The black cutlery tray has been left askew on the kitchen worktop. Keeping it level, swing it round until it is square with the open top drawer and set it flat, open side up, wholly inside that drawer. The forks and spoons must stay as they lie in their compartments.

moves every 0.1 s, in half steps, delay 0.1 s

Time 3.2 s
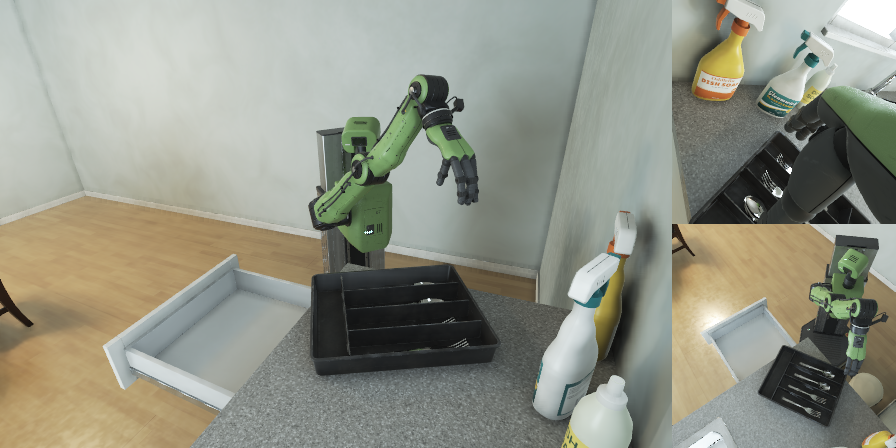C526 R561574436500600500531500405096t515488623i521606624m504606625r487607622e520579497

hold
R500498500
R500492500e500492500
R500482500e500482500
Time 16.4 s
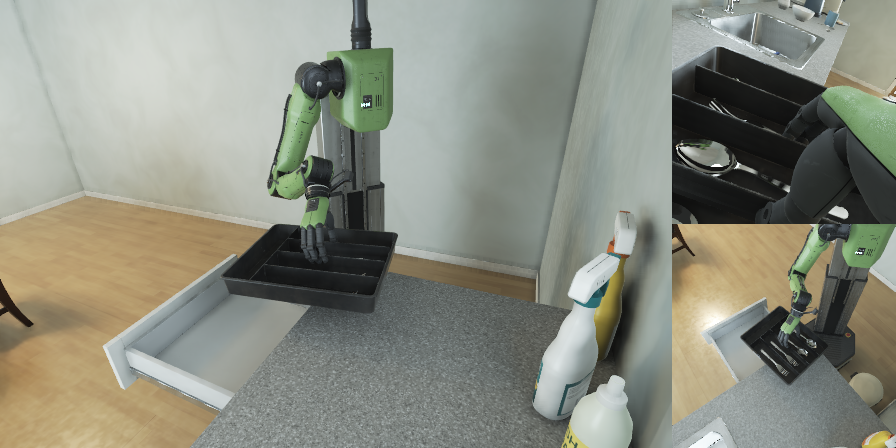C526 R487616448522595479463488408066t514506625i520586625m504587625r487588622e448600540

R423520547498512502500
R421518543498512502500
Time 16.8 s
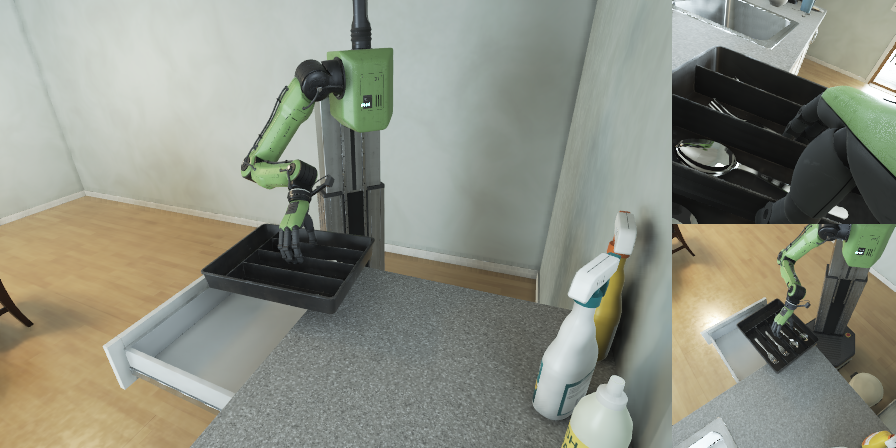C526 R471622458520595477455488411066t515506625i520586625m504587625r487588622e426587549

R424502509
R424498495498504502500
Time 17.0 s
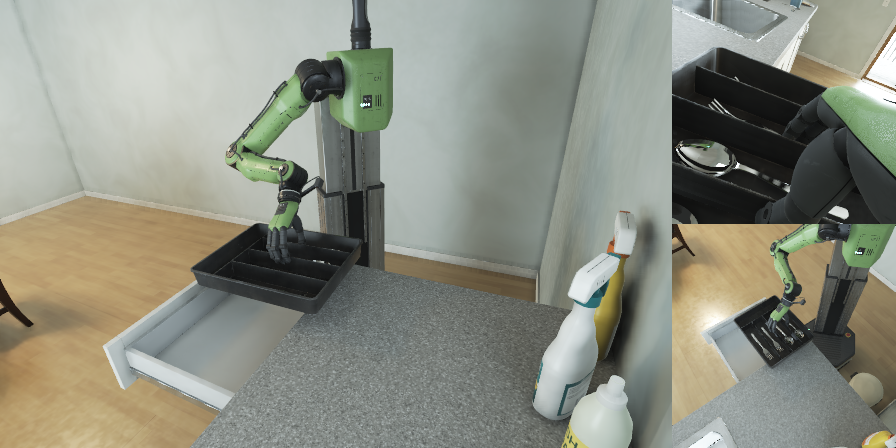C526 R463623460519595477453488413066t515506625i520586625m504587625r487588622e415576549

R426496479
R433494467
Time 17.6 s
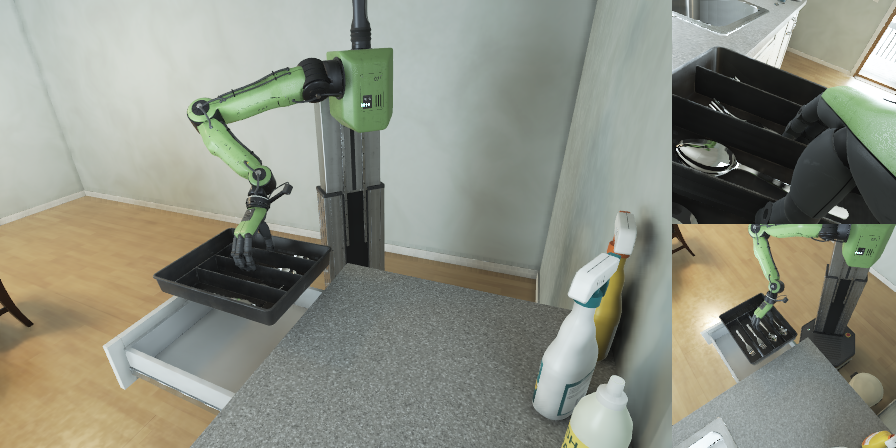C526 R443623453518595477451488414066t515506625i520586625m504587625r487588622e401541530

R488492490e500476474
R498496494e500486480
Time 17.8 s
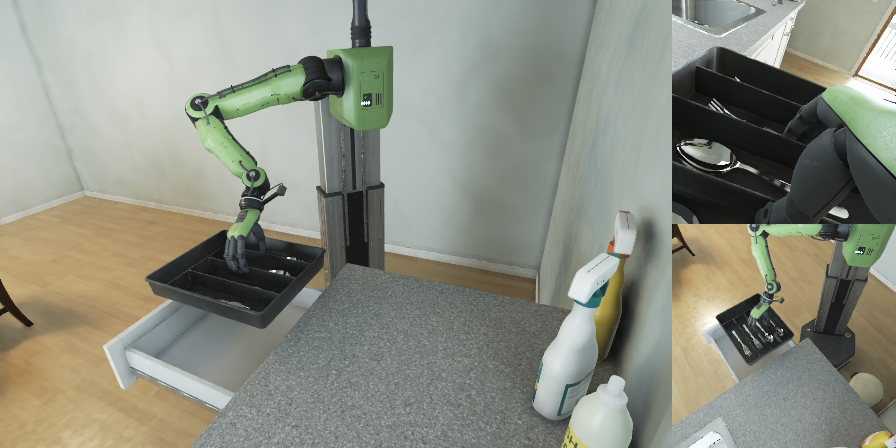C526 R439623451518595476451488414066t515506625i520587625m504587625r487588622e401538528

Re500500498
R500496500
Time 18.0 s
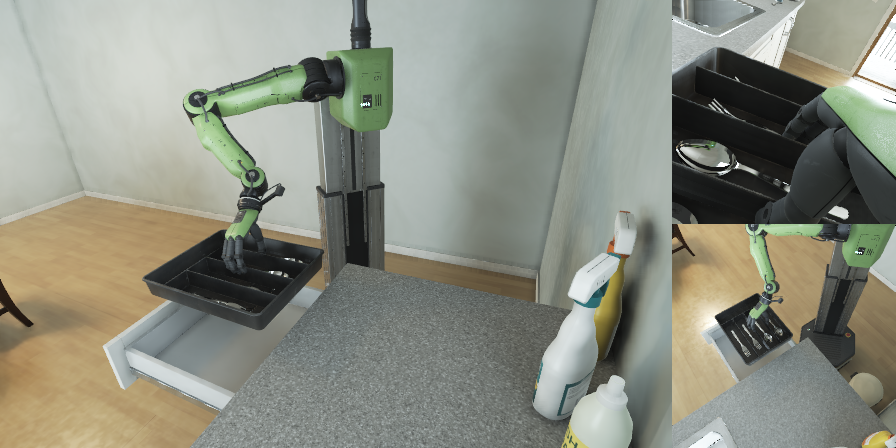C526 R439623450518596477451488414066t515506625i520586625m504587625r487588622e401536526

Re500504502
Rt503546489e500496492
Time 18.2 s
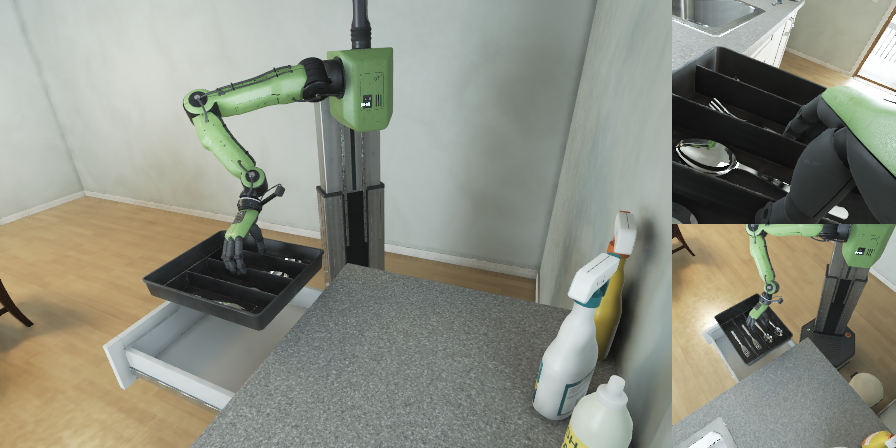C526 R439623450518595476451488414066t515506625i520586625m504587625r487588622e401536527

Re500488482
Re500486480
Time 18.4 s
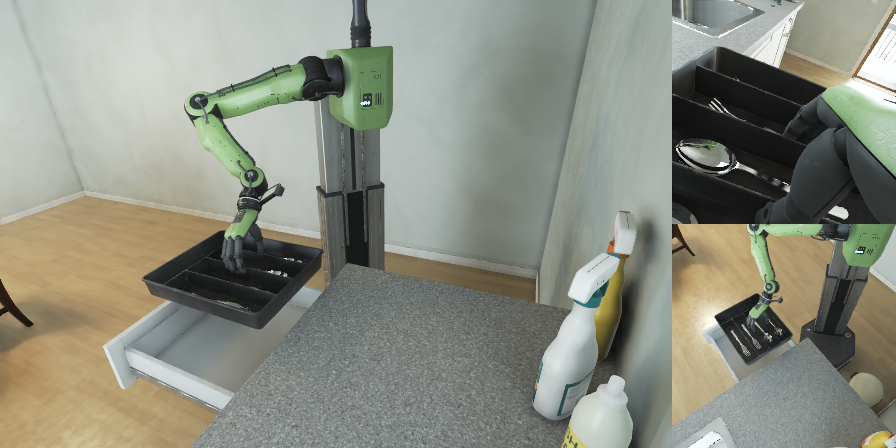C526 R439623451518595476451488414066t515506625i520586625m504587625r487588622e401538528

Re500486480
R504494498e500484480
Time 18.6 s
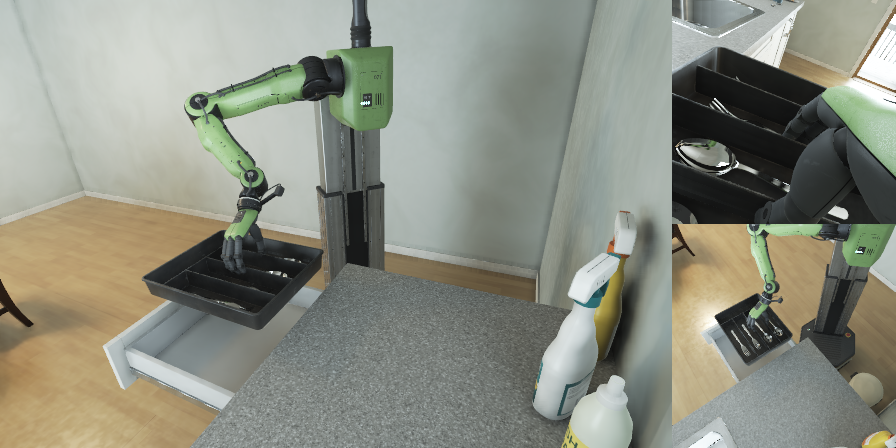C526 R439623451518595476451488414066t515506625i520587625m504587625r487588622e401538528

Re500484480
R504494498498500500500
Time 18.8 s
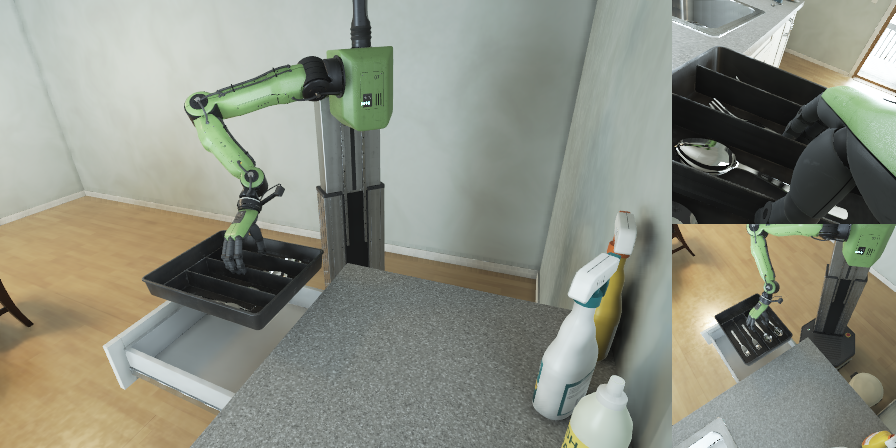C526 R439623450518595476451488414066t515506625i520587625m504587625r487588622e401537527

Re500502500
Re500496494
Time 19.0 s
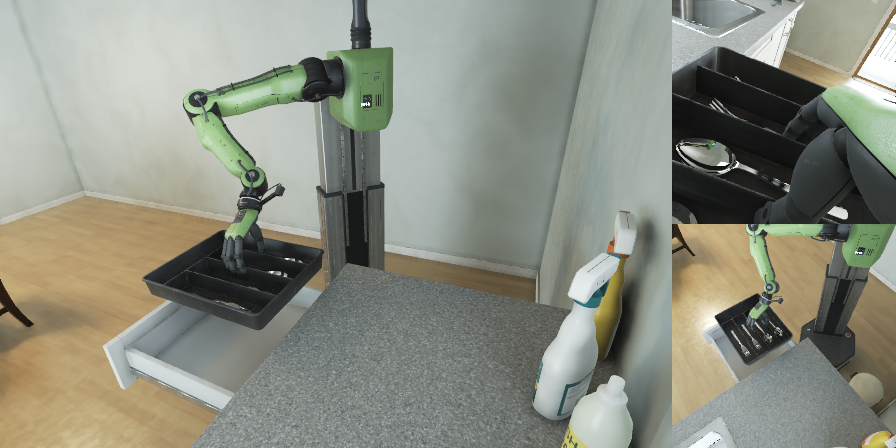C526 R439623450518595476451488414066t515506625i520587625m504587625r487588622e401536527

Re500490484
R502494500
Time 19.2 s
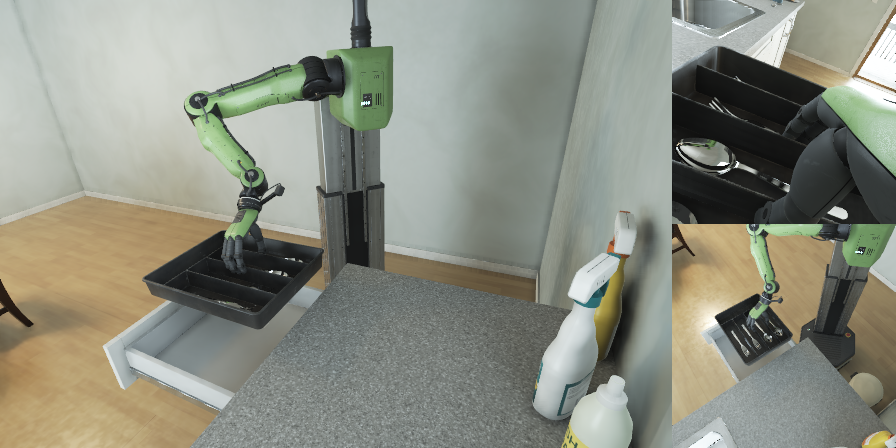C526 R439623450518595476451488414066t515506625i520587625m504587625r487588622e401537528

hold
R502498500
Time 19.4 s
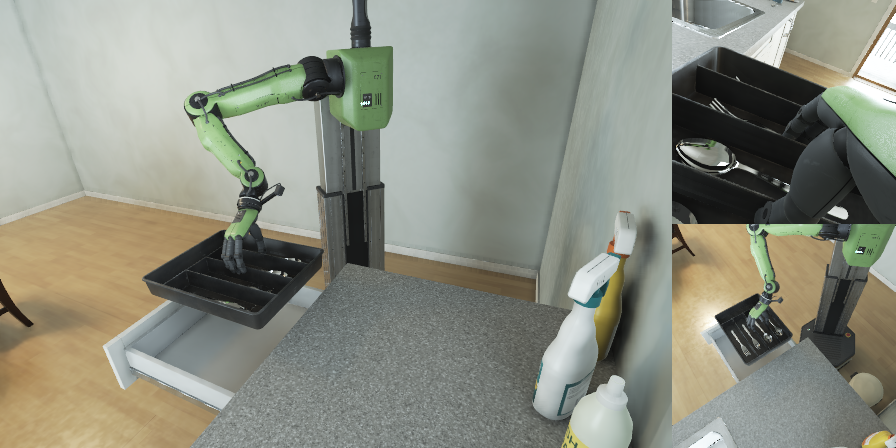C526 R439622450518595476451488414066t515506625i520587625m504587625r487588622e401537527

R502506502e500508498
R502518502e500516494
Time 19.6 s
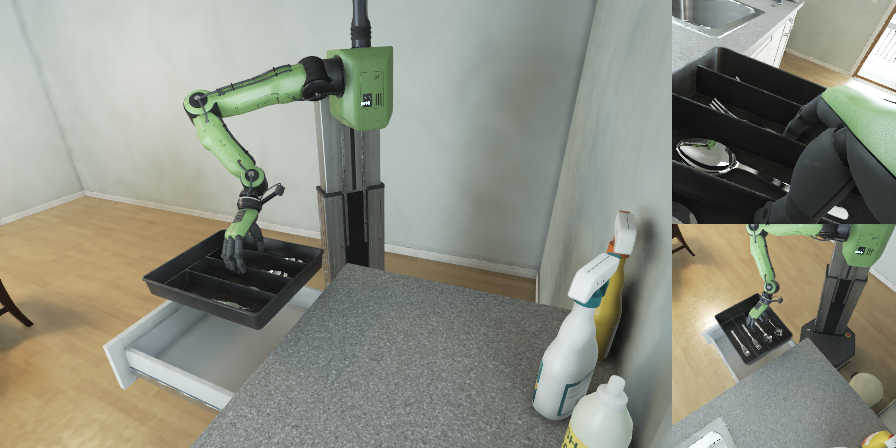C526 R439623450518595476451488414066t515506625i520587625m504587625r487588622e401537527

R502530500e500530494
R502540498e500550506
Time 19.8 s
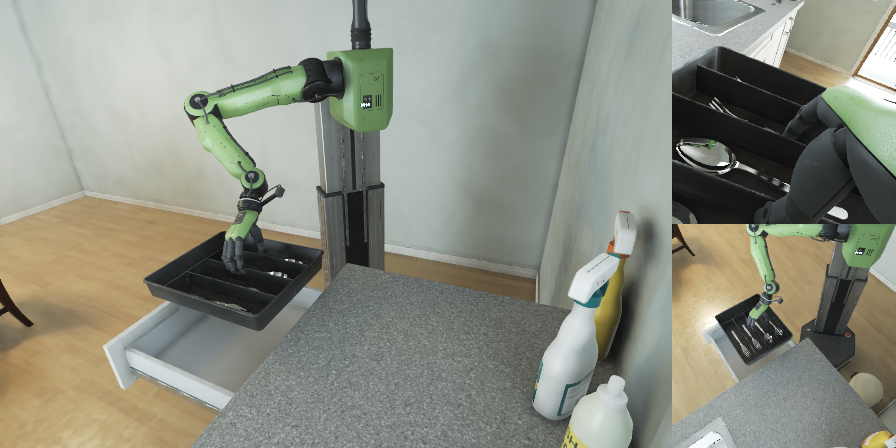C526 R439625451518595476451488414066t515506625i520587625m504587625r487588622e401538527

R502548498e500570520
R502554500e502582528
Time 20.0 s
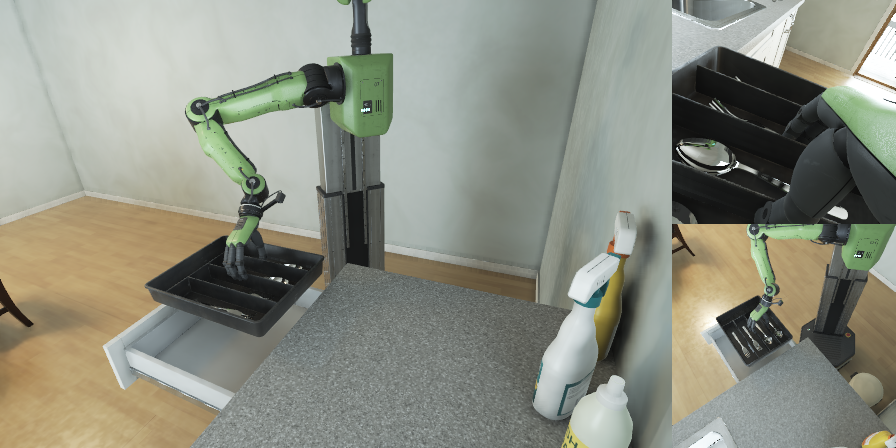C526 R439629451518595476451488414066t515506625i520587625m504587625r487588622e401543527

R504550500e502572518
R504544498e500552504
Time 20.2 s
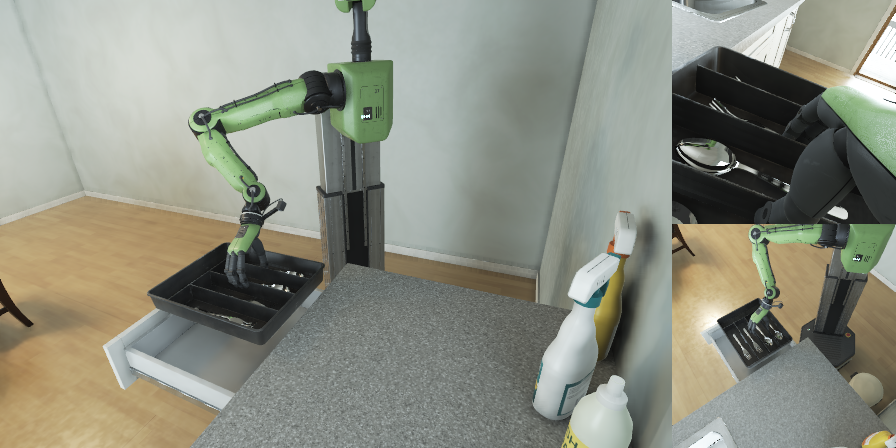C526 R439635451518595476451488414066t515506625i520587625m504587625r487588622e401551530

R504542496e500550502
R504544496e500548502
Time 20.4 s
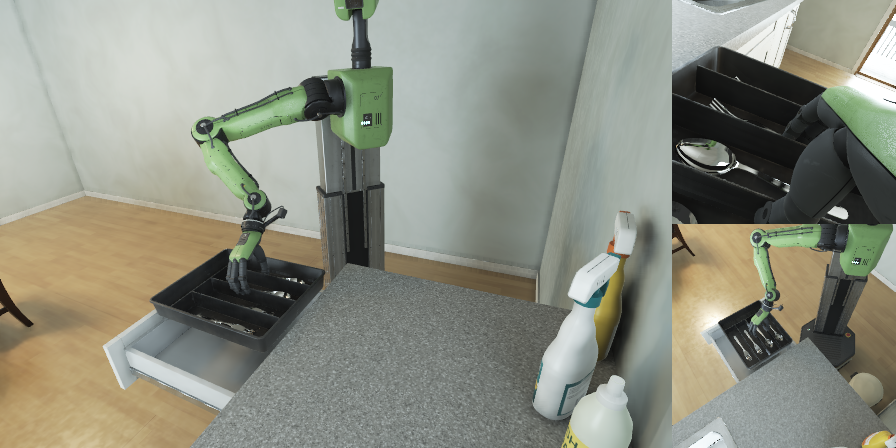C526 R439640451519595476451488414066t515506625i520587625m504587625r487588622e401557531

R504542498e500546500
R502540498e500542496
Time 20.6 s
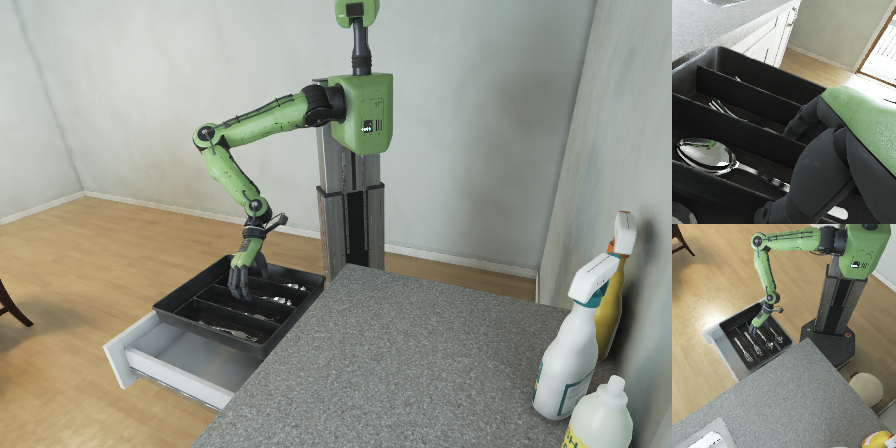C526 R439644451518595476451488414066t515506625i520587625m504587625r487588622e401562531

R502544498e500550502
R504544498e500546500
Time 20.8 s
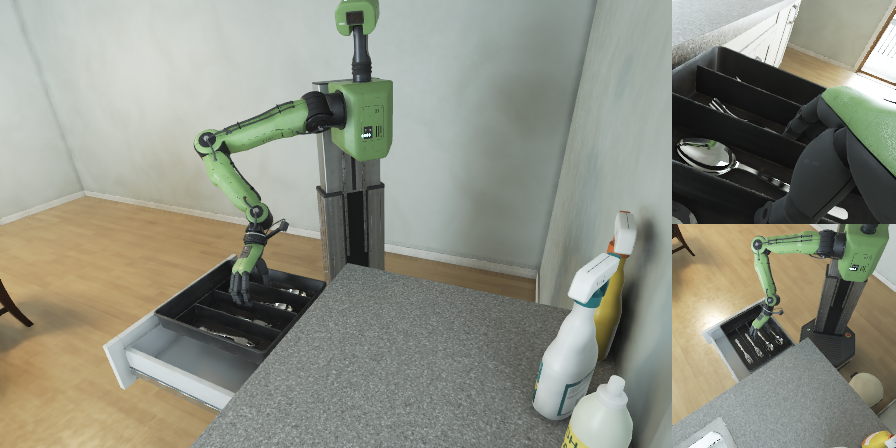C526 R439650451519595476451488414066t515506625i520587625m504587625r487588622e401566530

R504544498e500546500
R504544498e500550502
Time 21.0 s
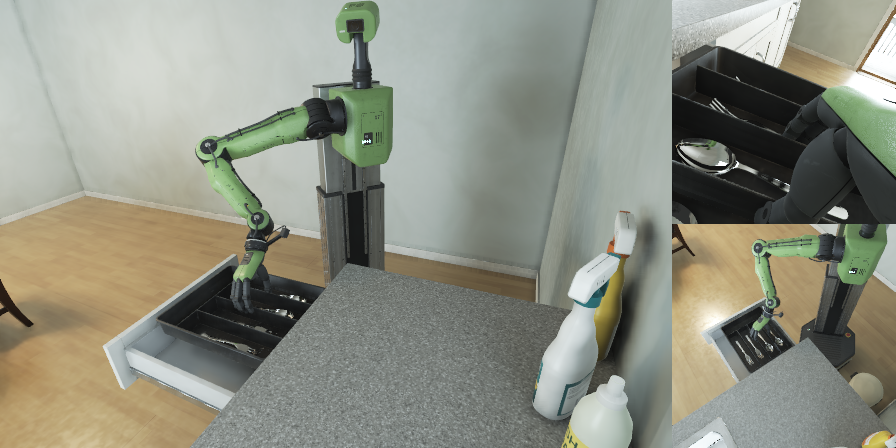C526 R439654451519595476451488414066t515506625i520587625m504587625r487588622e401571530

R502544500e500552504
R502544498e500550502
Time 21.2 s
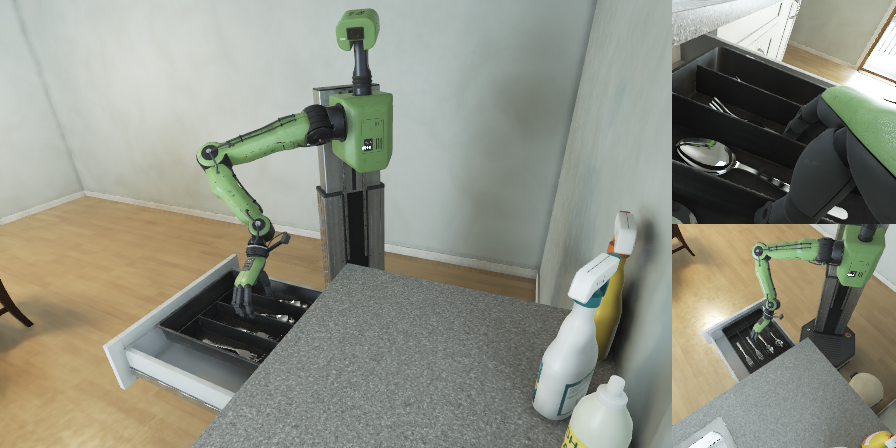C526 R439660451519595476451488414066t515506625i520587625m504587625r487588622e401576530

R502540498e500542496
R504534498e500524482
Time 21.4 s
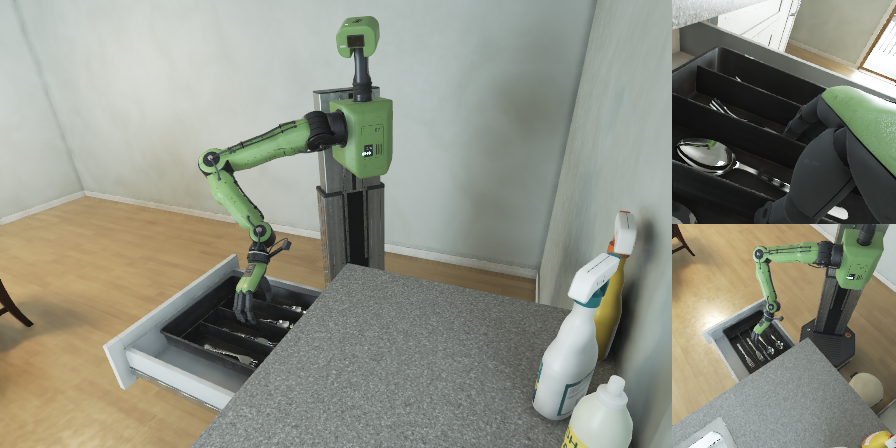C526 R439665451519595476451488414066t515506625i520587625m504587625r487588622e401581530

R504524498e500508474
R502512498e500514490
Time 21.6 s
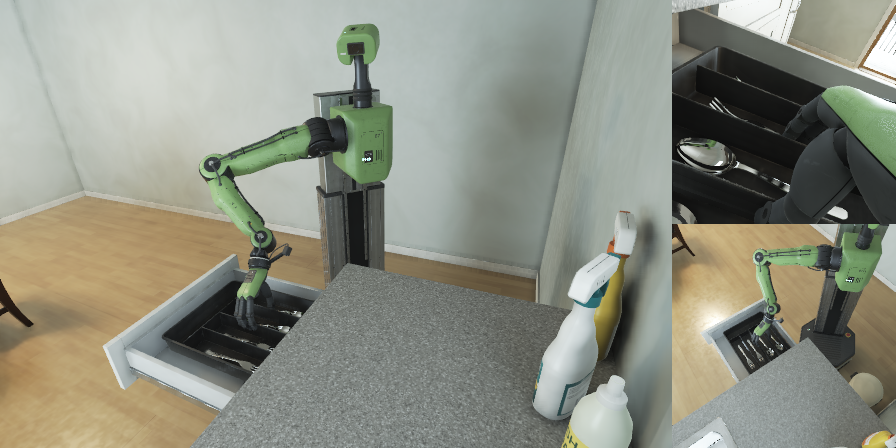C526 R439669451518595476451488414066t515506625i520587625m504587625r487588622e401584529

Re500514506
Re500514512
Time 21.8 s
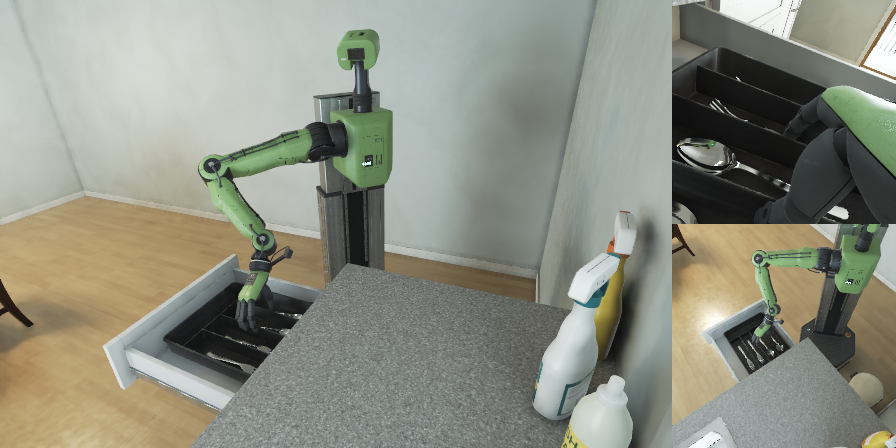C526 R439670450518595476451488414066t515506625i520587625m504587625r487588622e401584526

Rt501545489i500473496m501485497e500512510
Re500512508
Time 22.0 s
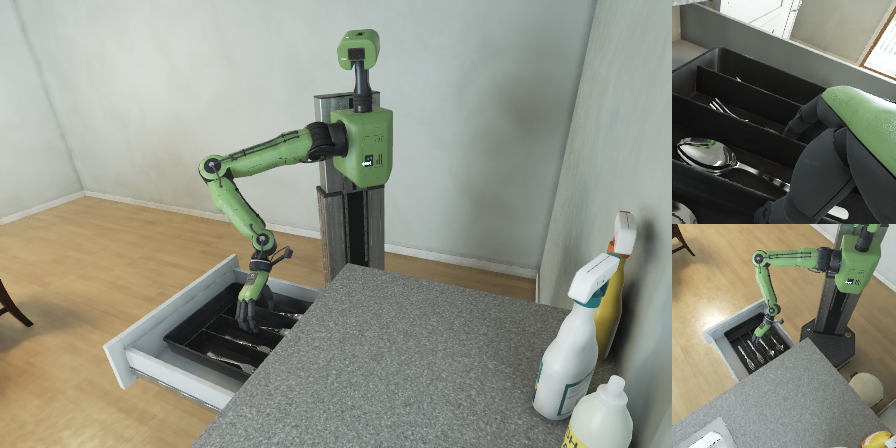C526 R439670450518595476451488414066t516506625i520587625m504587625r487588622e401584527

Re500512508
Re500512506
Re500512506
R500504502e500512504
R500508502e500516506
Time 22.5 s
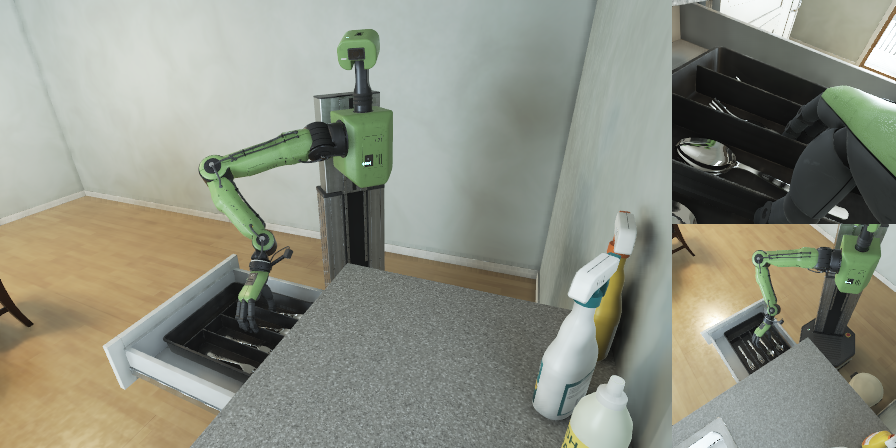C526 R439670450518595476451488414066t516506625i521587625m504587625r487588622e401584527

R500510502e500520506
Re500520510
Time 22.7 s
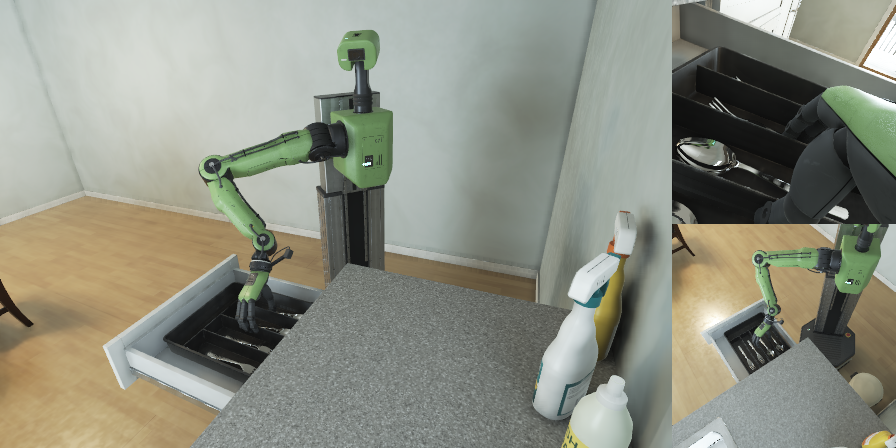C526 R439670450518595476451487414066t516506624i521587625m504588625r487588622e401584526

hold
hold
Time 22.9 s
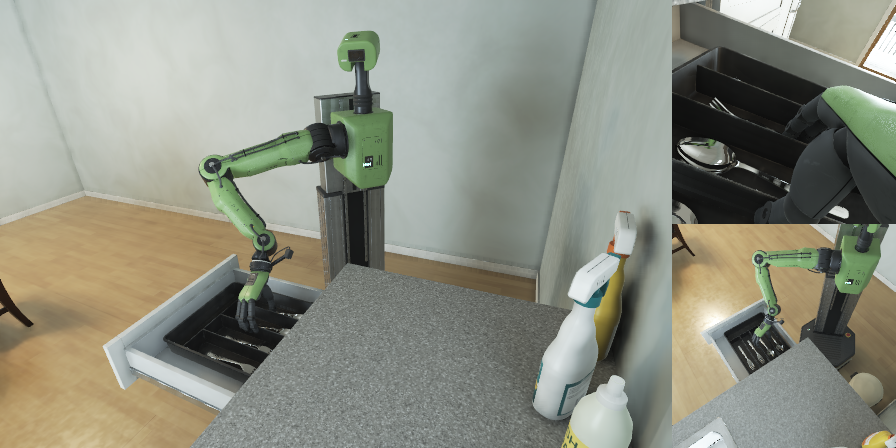C526 R439671450518595476451487414066t516506624i521587625m504588625r487589622e401584526

R498510502
R498512502e500526516
R498516502t503545489m500485498r500494500e500518508
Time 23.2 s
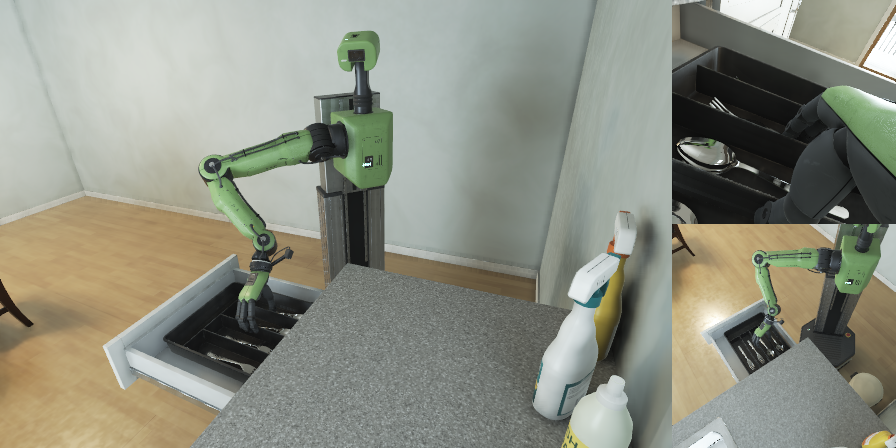C526 R439671450518595476451487414066t516506624i521587625m504588625r487589622e401584526

Re500528514
hold
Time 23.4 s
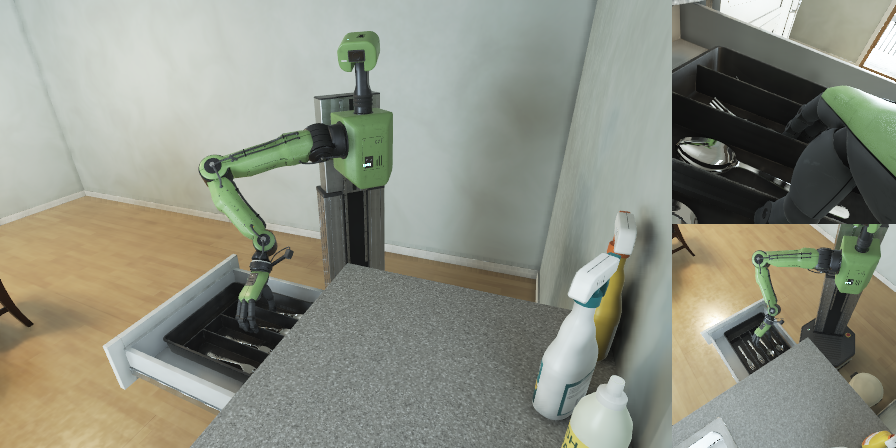C526 R439671450518595476451487414066t516506624i521587625m504588625r487589622e401584525

hold
hold
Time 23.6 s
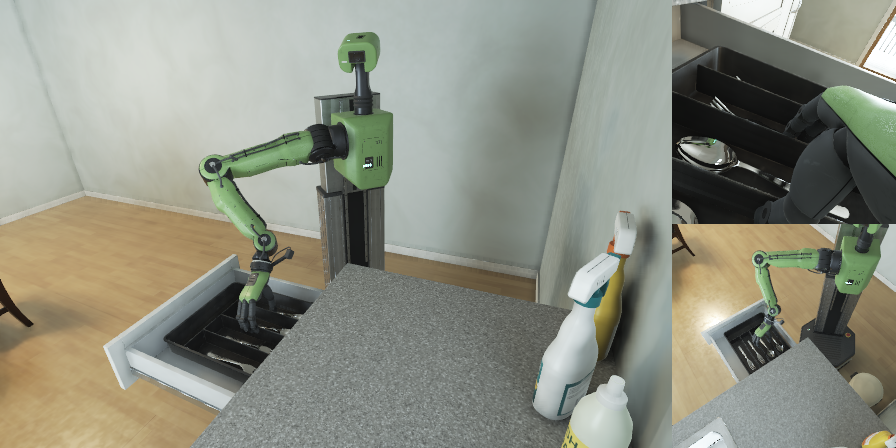C526 R440671450518595476451487414066t516507624i521587625m504588625r487589622e401584525

R496516502t501528496i500483499m500491499r500497500e498524518
R496514502500502500500t500505500i500497500m500498500r500499500e498520514
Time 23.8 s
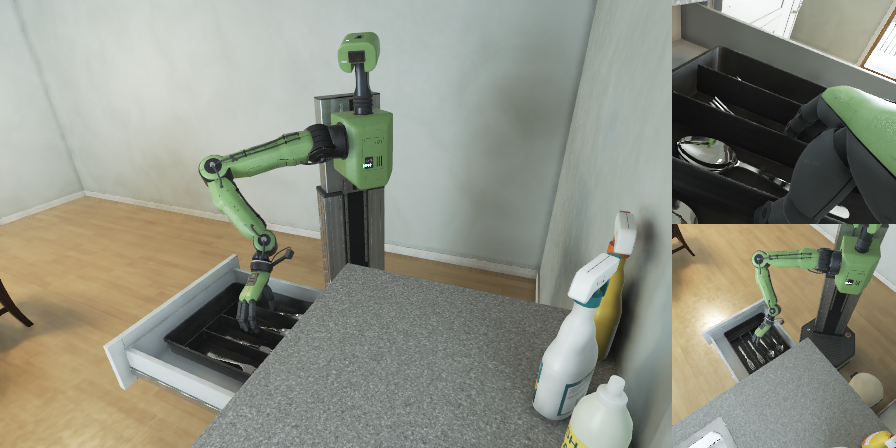C526 R440671450518595476451487414066t516507624i521587625m504588625r487589622e401584525

Rt500499500i500501500m500501500r500501500e498518516
Rt500497500i500502500m500502500r500502500
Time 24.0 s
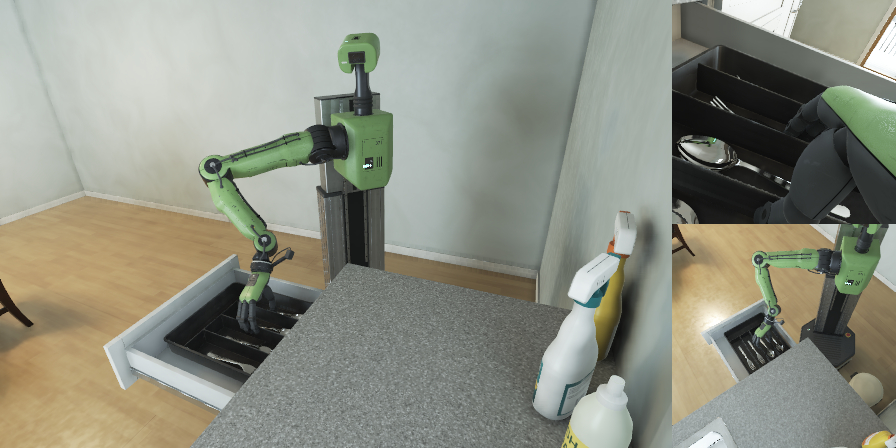C526 R440671450518595476451487414068t516506624i521588625m504589625r487590622e401584524

Rt500497500i500503500m500503500r500504500
Rt500494500i500506500m500506500r500507500
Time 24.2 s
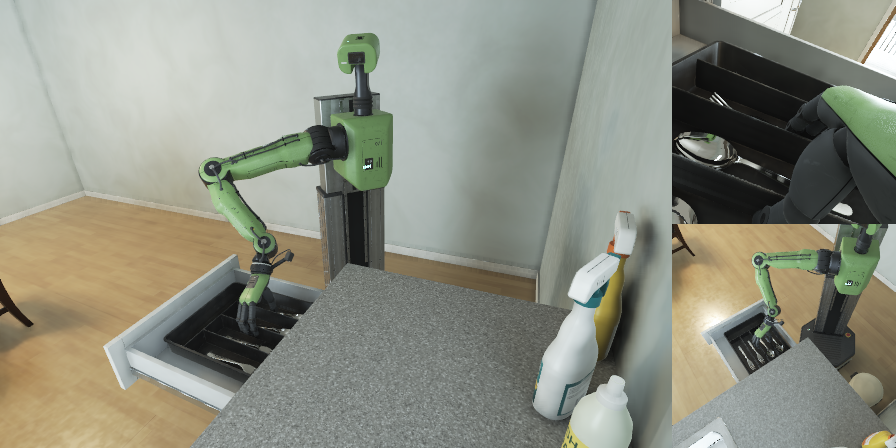C526 R439673450518595476451488414072t516503624i521590625m504590625r487591622e401586526

R500498500t499492500i500508500m500508500r500508500
Rt499496500i500504500m500504500r500504500
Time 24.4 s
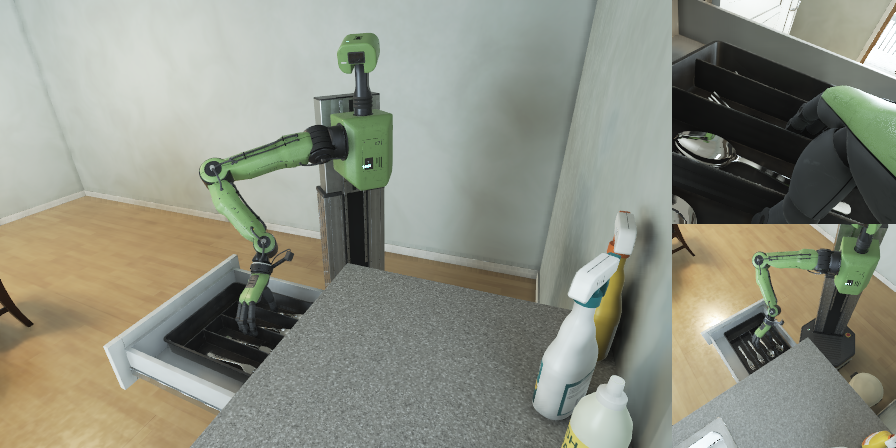C526 R439672450518595476450487414076t516501624i521592625m504592625r487594622e401587526

R500498500t499500500i500499500m501500500r500499500
R500494500500500502500i500498500
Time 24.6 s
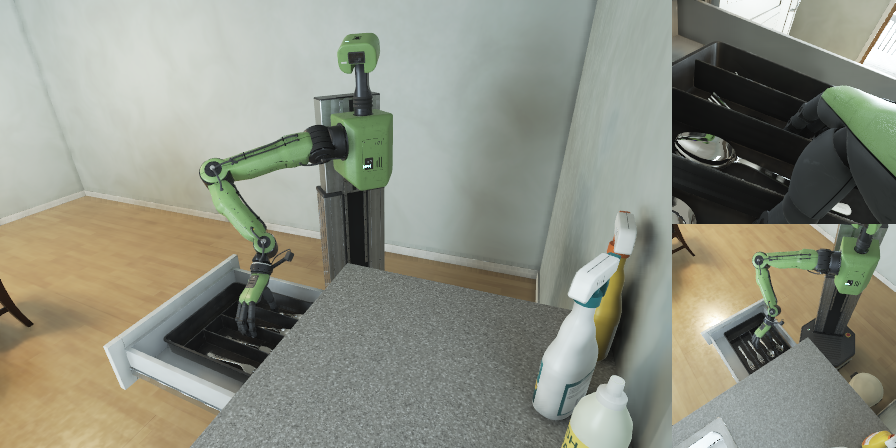C526 R439672450518595476450487414085t516496624i521596625m504597625r487598622e401587527

R504484500500502506500t500502500m500498500
R508474498498504508500
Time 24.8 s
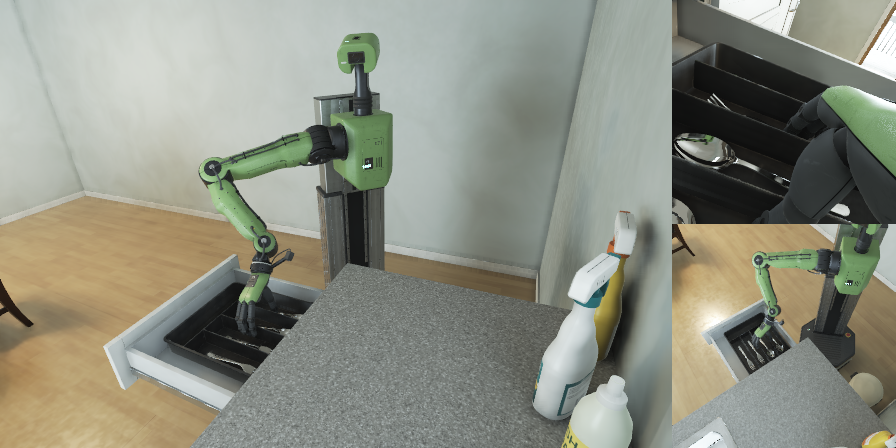C526 R439672450517595475450487414082t515498624i521595625m504595625r487596622e401586526

R512460498494506512500
R514448496490510514500
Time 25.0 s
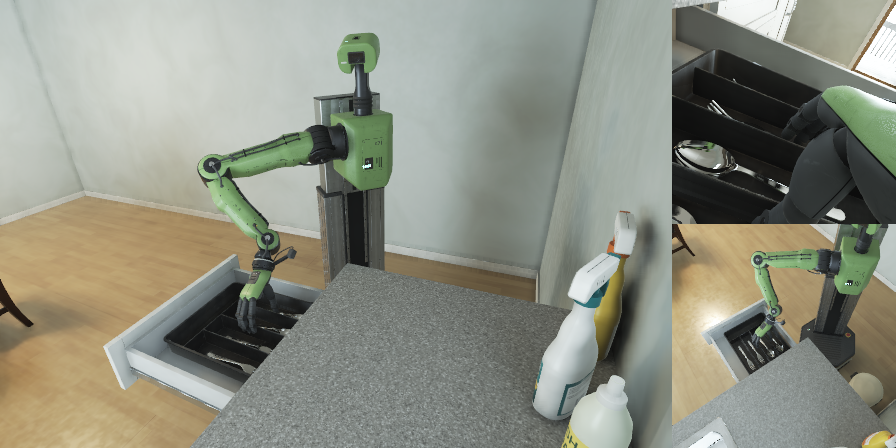C526 R440668450513596474449484415081t516499624i521595625m504595625r487596622e402583523

R522438490486508512500e500508502
R528432486484504510500e498524514
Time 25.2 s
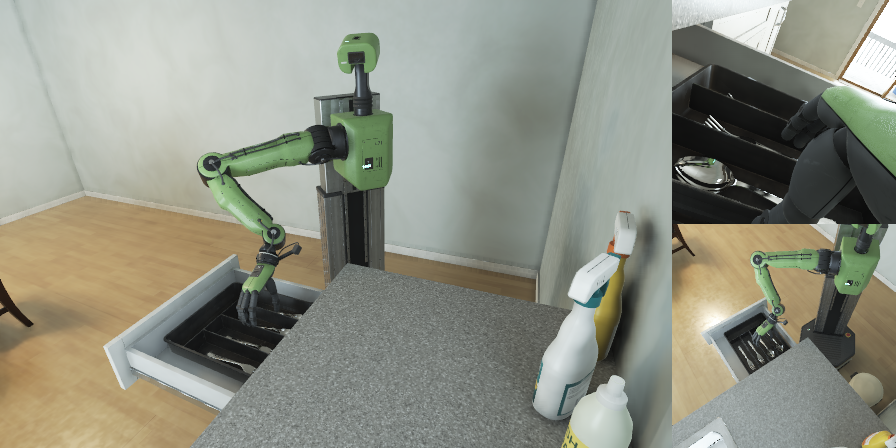C526 R441663449507595470447478418081t516499624i521595625m504595625r487596622e402581521

R530428485484502508500e500522512
R528426484484502506500
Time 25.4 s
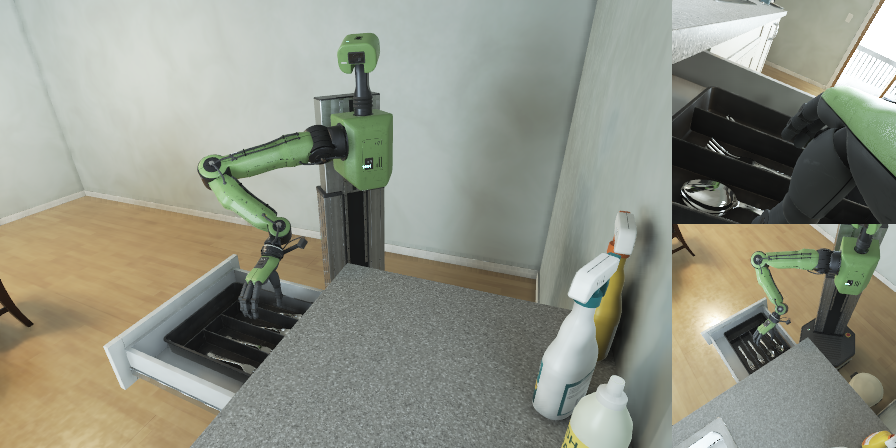C526 R444657448505594466447473420081t516499624i521595625m504595625r487596622e402583522

R520440488488502506500
R510458492492502504500e507452464
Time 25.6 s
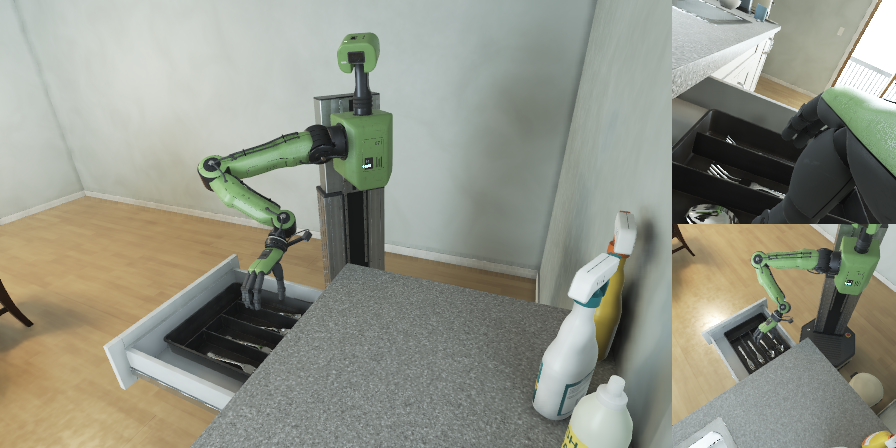C526 R447650446502592461447468422081t516499624i521595625m504595625r487596622e402584522

R508470494492502502500e525396424
R514472494492500504500e533396421
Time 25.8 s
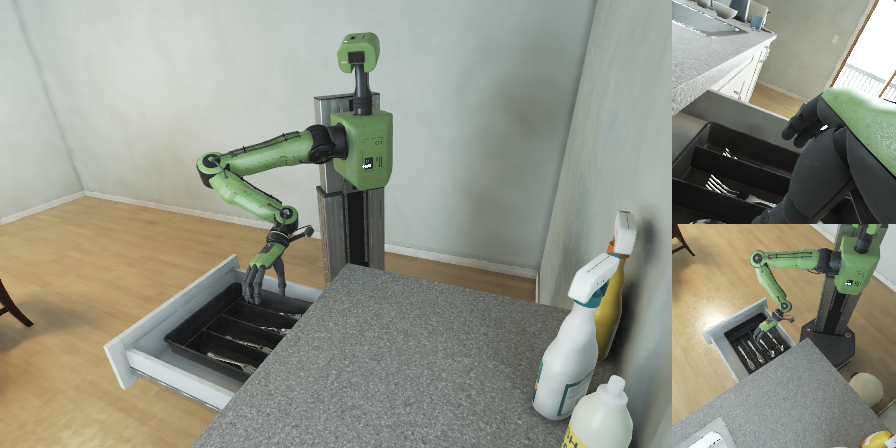C526 R448644445500590457447464424081t516499624i521595625m504595625r487596622e402580520

R518474496494500504500e523448456
R512468498494500502500e506486490
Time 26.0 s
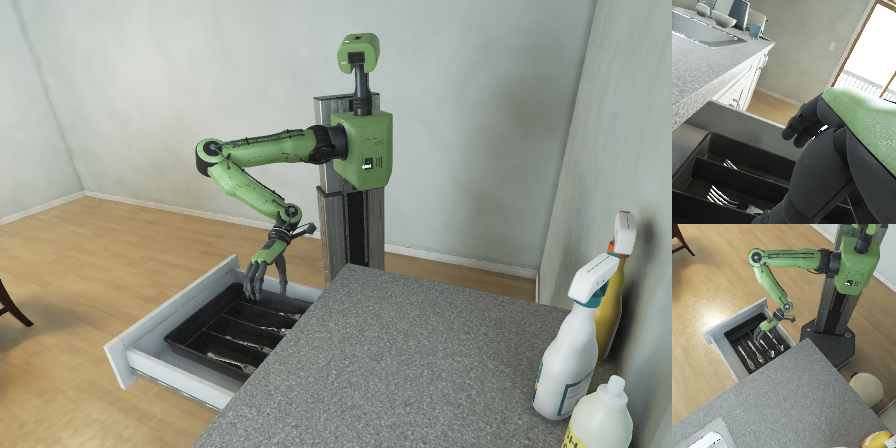C526 R449642445499589455447461424081t516499624i521595625m504595625r487596622e406568511

R506468500492500502500e500492500
R504478500e502494498
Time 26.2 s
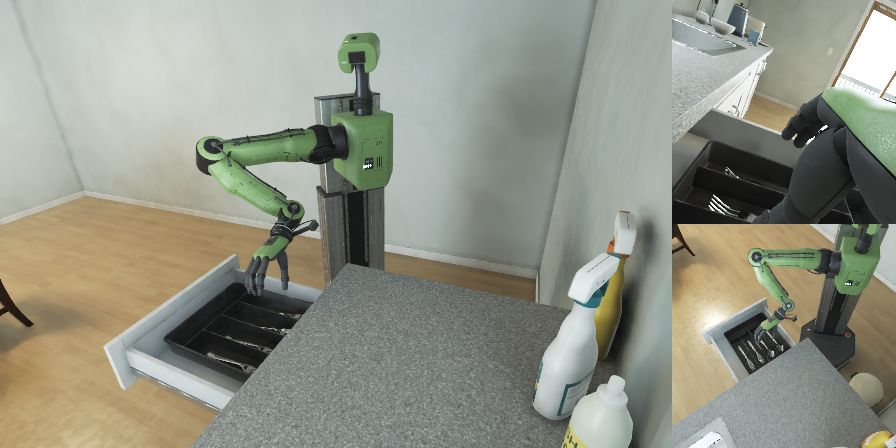C526 R450639444498588453448459425081t516499624i521595625m504595625r487596622e407567509

R504490498e502500498
Re500500500
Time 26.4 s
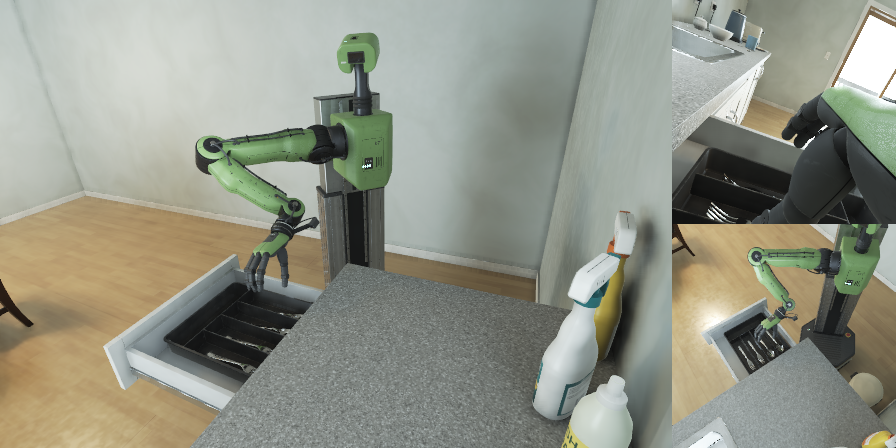C526 R451636444498587451448457426081t516499624i521595625m504595625r487596622e407566509

R500498500e500502498
Re502500498
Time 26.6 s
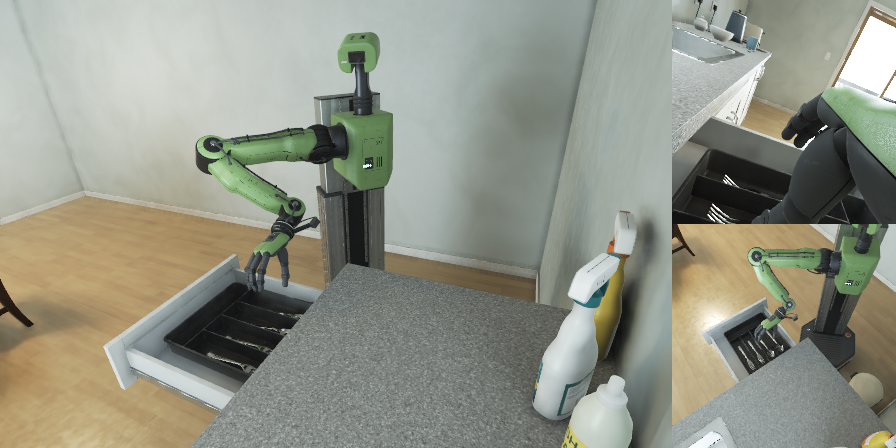C526 R451636444498587451448457426081t516499624i521595625m504595625r487596622e407566509

Re502500498
R502500500e502502498
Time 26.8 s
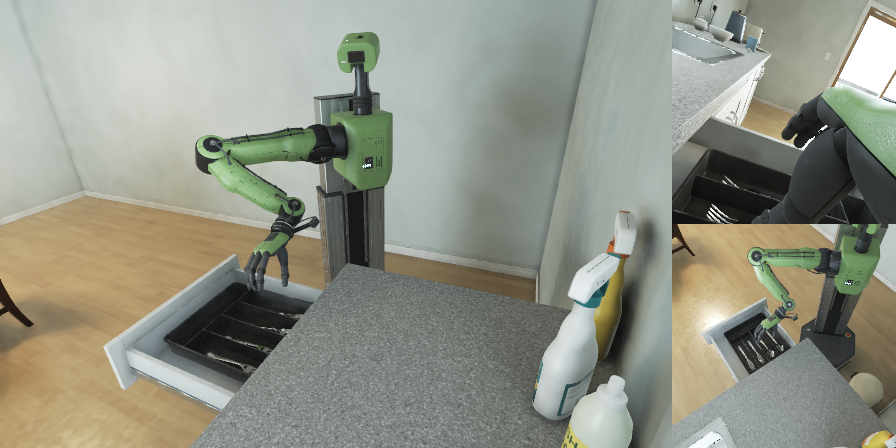C526 R451635444498587451448457426081t516499624i521595625m504595625r487596622e407566510

Re502502498
hold
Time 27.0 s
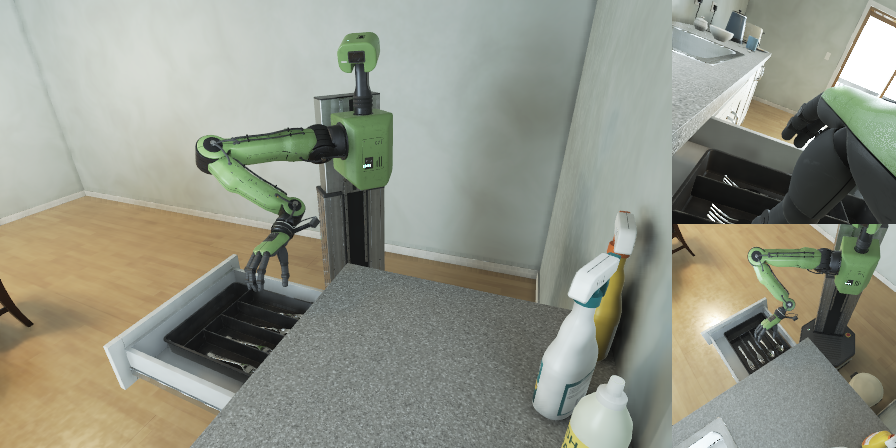C526 R451636444498587451448457426081t516499624i521595625m504595625r487596622e407566509

hold
hold
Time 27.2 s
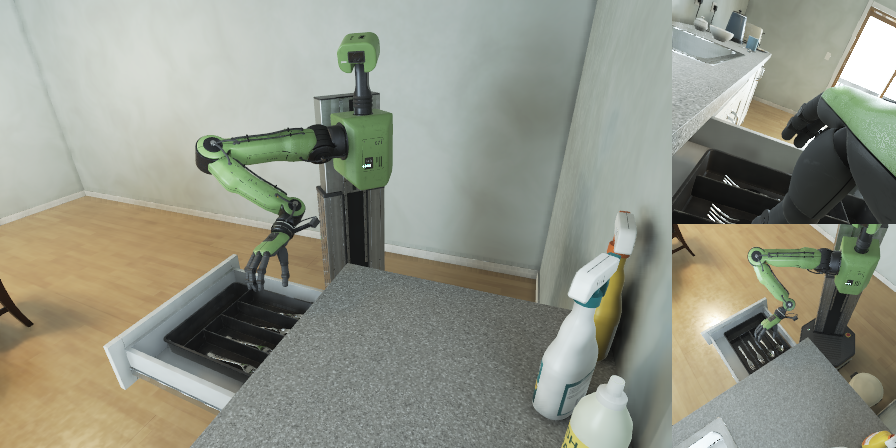C526 R451636444498587451448457426081t516499624i521595625m504595625r487596622e407566509

hold
hold
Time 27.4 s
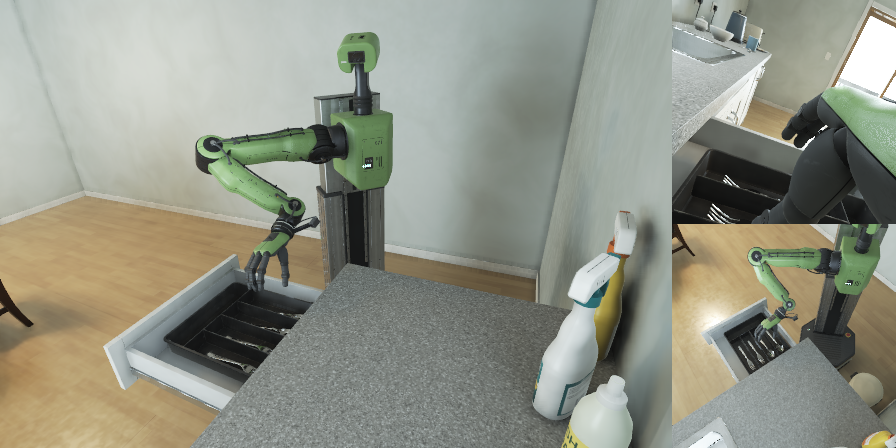C526 R451636444498587451448457426081t516499624i521595625m504595625r487596622e407566509

hold
hold
